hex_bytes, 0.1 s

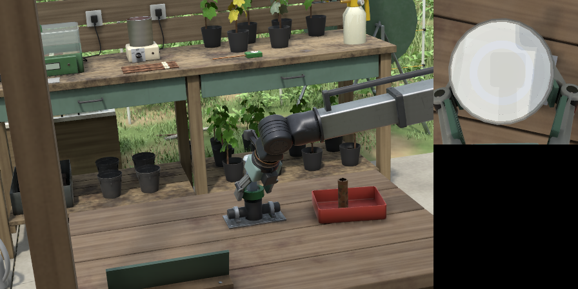R 44 693 1705, -24 81 53, 90 -1 43, 72. Base. Camera 770, -2 31 95, 100 7 0

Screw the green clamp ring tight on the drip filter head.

7F58047FE93B7EF669407800800800
